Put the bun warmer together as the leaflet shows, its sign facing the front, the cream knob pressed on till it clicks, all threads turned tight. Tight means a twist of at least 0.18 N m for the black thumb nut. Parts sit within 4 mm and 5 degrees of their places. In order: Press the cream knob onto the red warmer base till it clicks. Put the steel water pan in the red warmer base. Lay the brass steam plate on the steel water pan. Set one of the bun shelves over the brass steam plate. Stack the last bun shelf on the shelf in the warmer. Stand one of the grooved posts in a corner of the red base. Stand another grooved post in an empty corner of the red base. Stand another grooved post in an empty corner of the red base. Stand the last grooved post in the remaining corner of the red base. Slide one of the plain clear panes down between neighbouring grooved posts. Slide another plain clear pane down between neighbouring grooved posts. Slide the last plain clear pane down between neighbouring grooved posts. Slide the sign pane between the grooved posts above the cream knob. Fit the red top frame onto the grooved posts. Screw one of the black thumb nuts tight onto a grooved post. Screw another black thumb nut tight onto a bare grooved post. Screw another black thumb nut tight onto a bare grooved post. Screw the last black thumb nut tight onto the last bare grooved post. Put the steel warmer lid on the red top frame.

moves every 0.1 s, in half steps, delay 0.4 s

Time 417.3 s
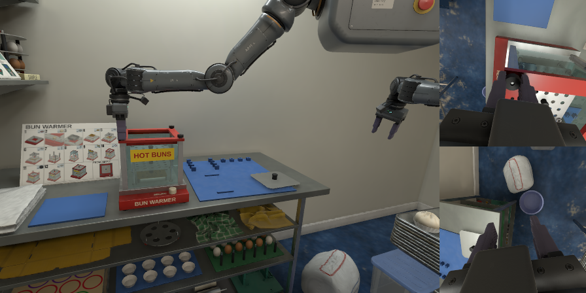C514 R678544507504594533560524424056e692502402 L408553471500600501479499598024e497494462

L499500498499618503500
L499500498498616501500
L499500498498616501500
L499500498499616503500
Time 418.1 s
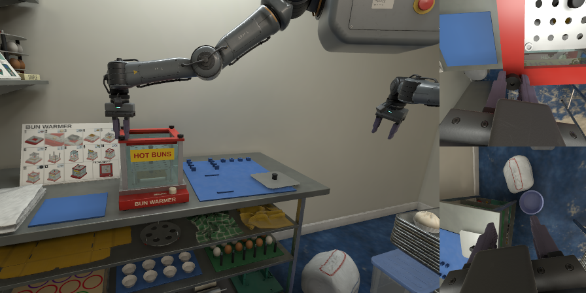C514 R678544507504594533560524424056e692502402 L408553471501600501600499502023e486482453

L499500498499616503500e489480494
L497500499499616503500
L497500499499616503500
L497500499498614501500e491484500
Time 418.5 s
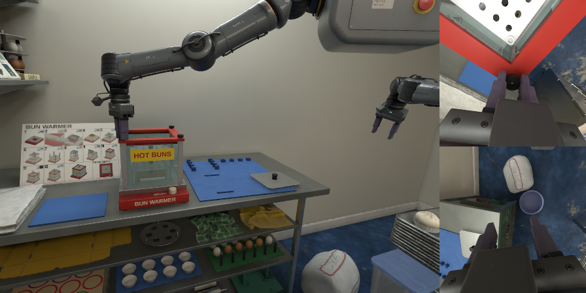C514 R678544507504594533560524424056e692502402 L408553471500600501565500424023e481474450

L499500498498614501500
L497500499499614503500
L497500499499616503500
L499500498499608503511
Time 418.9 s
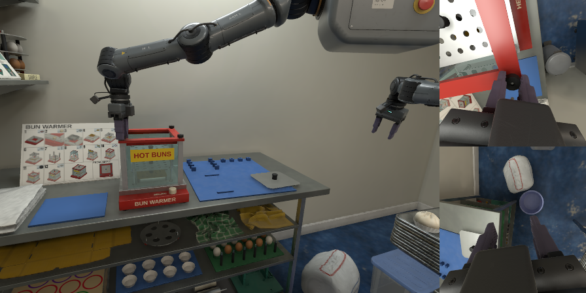C514 R678544507504594533560524424056e692502402 L408553471500600501483501401023e478469449

L500500500498566501500
L498500501498522501500
L498500501
hold
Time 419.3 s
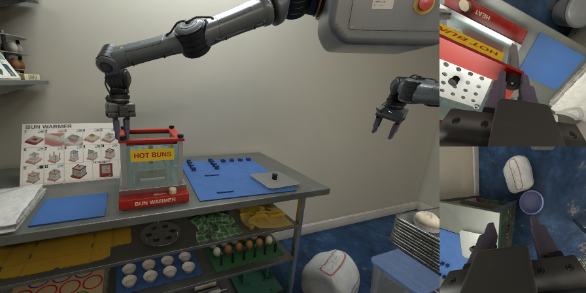C514 R678544507504594533560524424056e692502402 L408553471500600501413501450023e476465450

hold
L500500500500492500500
L500500500500452500500e506512499
L500500500500408500500
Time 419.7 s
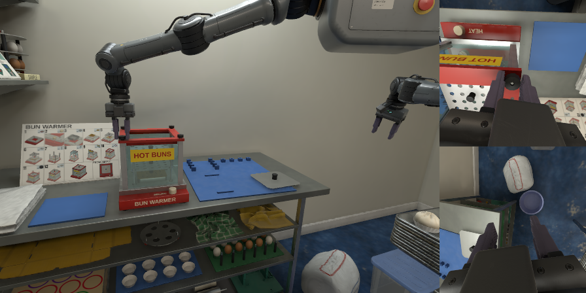C514 R678544507504594533560524424056e692502402 L408553471500600501403500478034e475463450

L501502497500390500500
L499500498500386500500
L500500500500386500500e511520499
L499500503500386500500
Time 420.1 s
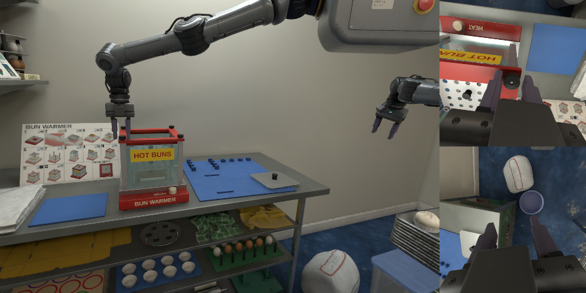C514 R678544507504594533560524424056e692502402 L408553471500600500407500463034e476464450

L500502500500386500500
L500500500500386500500e513526500
L500500500500386500500
L500502500500386500500
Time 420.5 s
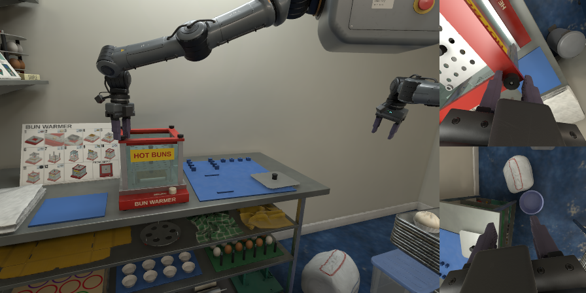C514 R678544507504594533560524424056e692502402 L408553471500600500468500405034e477468449

L498500501500386500500e519530509
L500500500502386499500
L502500499502386499500
L500500500500386500500
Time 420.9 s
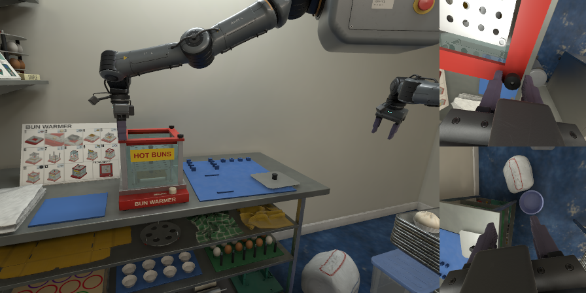C514 R678544507504594533560524424056e692502402 L408553471500600500552500415034e480473450

L500500500500386500500e530540521
L500502500499388498500
L500502500499388498500
L500498500500388500500
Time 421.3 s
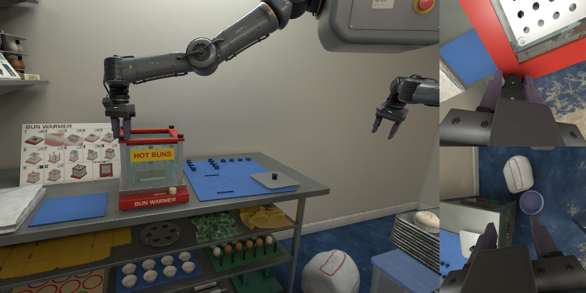C514 R678544507504594533560524424056e692502402 L408553471500600501599500486034e484480452

L502500499500386500500
L500502500500386500500
L498500501498388501500
L500500500498388501500
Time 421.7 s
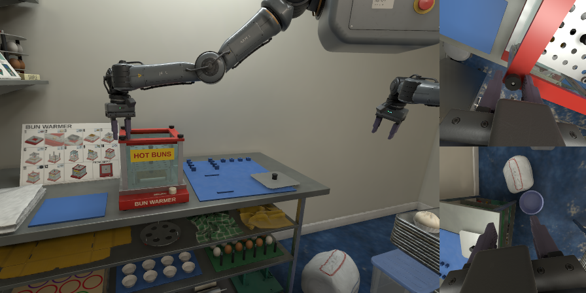C514 R678544507504594533560524424056e692502402 L408553471500600501575499567034e491487457

L500500500500386500500
L500500500500386500500
L498500501500388500500
L500500500500386500500
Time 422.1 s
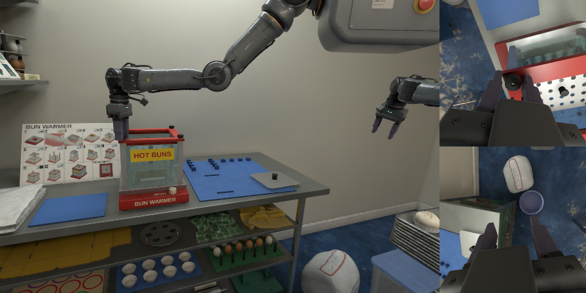C514 R678544507504594533560524424056e692502402 L408553471500600500497500600034e496493461

L500500500500386500500
L500500500500386500500
L499500498500388500500
L499500498500396500484e493494508
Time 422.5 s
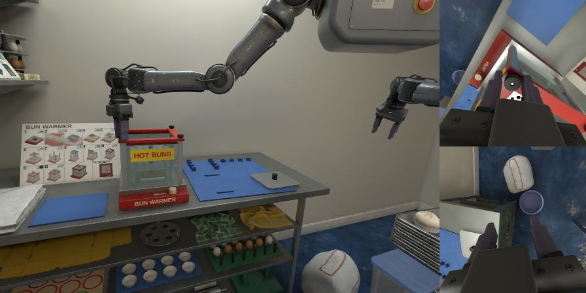C514 R678544507504594533560524424056e692502402 L408553471500600501421500562034e498495463

L500500500500434500500
hold
hold
hold
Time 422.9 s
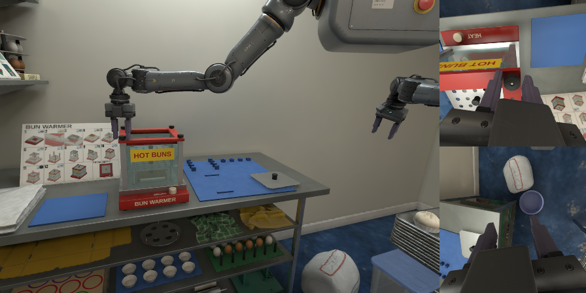C514 R678544507504594533560524424056e692502402 L408553471500600501402500479034e497494466

hold
hold
hold
L497498499500548500493
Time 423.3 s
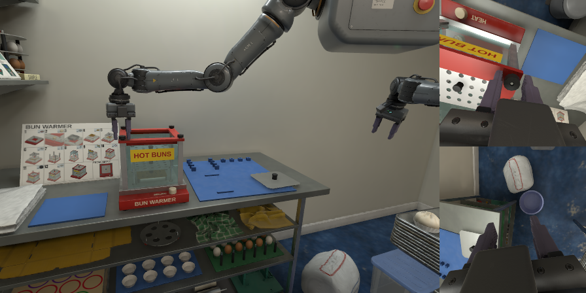C514 R678544507504594533560524424056e692502402 L408553471499600501412500452028e497493466

L497498499500598500504
L497498499498614501500
L497498499498614501500
L497498499498616501500
L497498499499616503500
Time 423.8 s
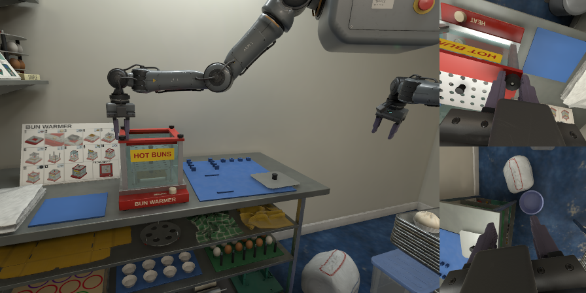C514 R678544507504594533560524424056e692502402 L408553471500600501406500465025e497494466

L497498499501616502500
L499498498500616500500
L499498498499616503500
L499498498499618503500e483486483
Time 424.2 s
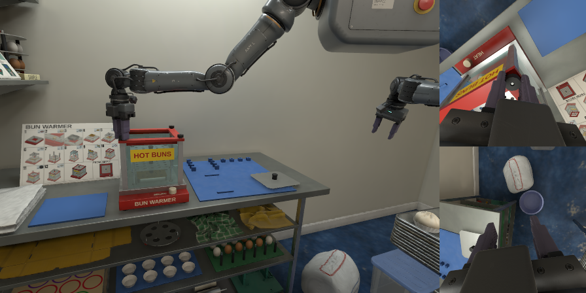C514 R678544507504594533560524424056e692502402 L408553471500600500413500549025e498495464

L499498498500618500500
L499498498499616498500
L499498498498616501500
L499498498498616501500
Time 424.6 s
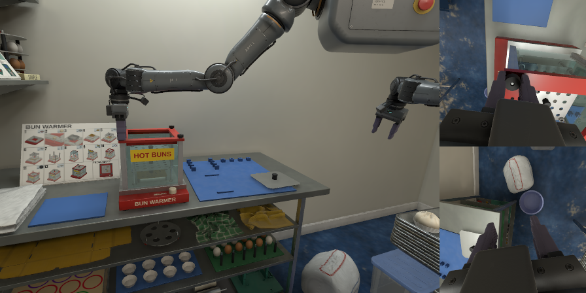C514 R678544507504594533560524424056e692502402 L408553471500600500482500598025e497494461

L499498498498616501500
L497498499498616501500
L499498498498618501500
L499498498499618503504
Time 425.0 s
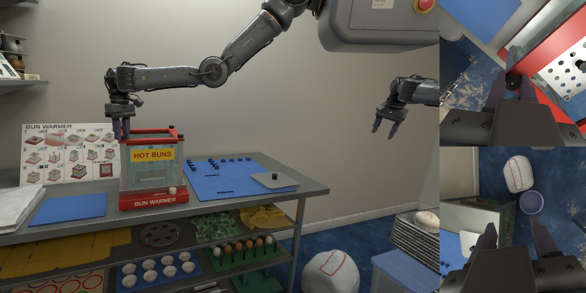C514 R678544507504594533560524424056e692502402 L408553471500600501565499576025e492489458

L497498499499618503500
L497498499498618501500
L497498499498618501500
L497498499501618502500e485474492
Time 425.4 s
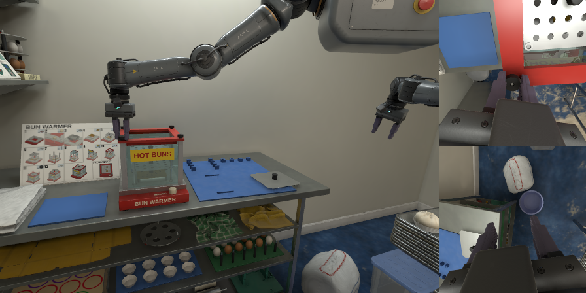C514 R678544507504594533560524424056e692502402 L408553471500600501600500499024e486481453

L497498499501620502500
L498498501500618500500
L498498501500618500500e488480503
L500498500500616500500
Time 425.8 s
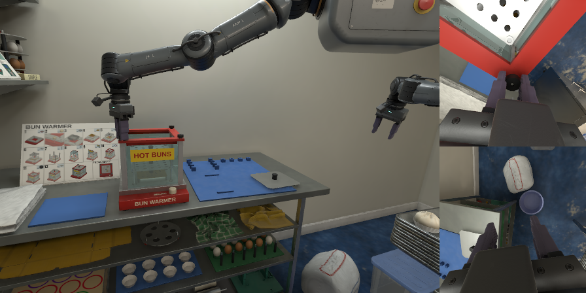C514 R678544507504594533560524424056e692502402 L408553471500600500564500423024e480473450

L500498500500618500500
L500498500500618500500
L499498498498618501500
L499500498499608503510
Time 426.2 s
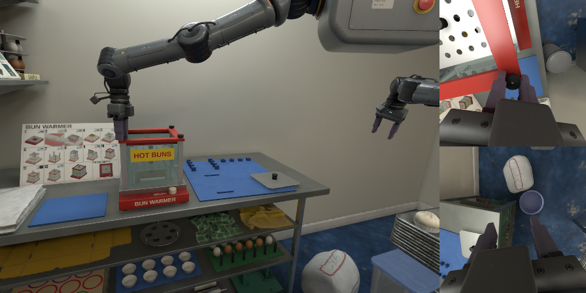C514 R678544507504594533560524424056e692502402 L408553471500600500480500402024e477468450

L499500498500568500500
L498500496500526500500
hold
hold
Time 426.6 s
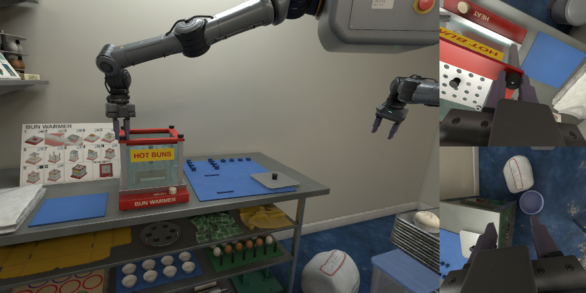C514 R678544507504594533560524424056e692502402 L408553471500600500412500453025e475464450

hold
L500500500500492500500
L500500500500450500500e505512497
L500500500500408500500
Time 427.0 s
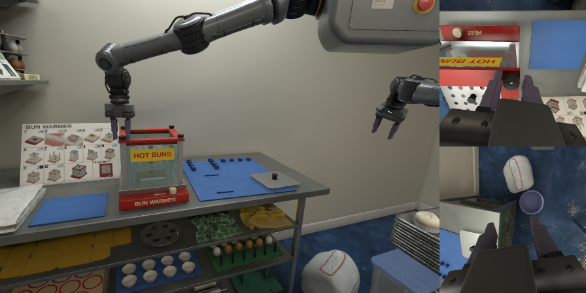C514 R678544507504594533560524424056e692502402 L408553470500600500402500482035e475463450

L502500499500390500500
L500498500500386500500e508518498
L500500500500384500500
L500502500500384500500
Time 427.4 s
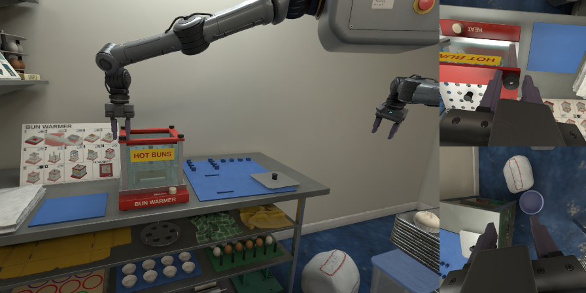C514 R678544507504594533560524424056e692502402 L408553471500600500406500466035e475464450

L500500500500386500500e512522501
L500500500502386499500
L500502500502386499500
L500500500500386500500e516528506
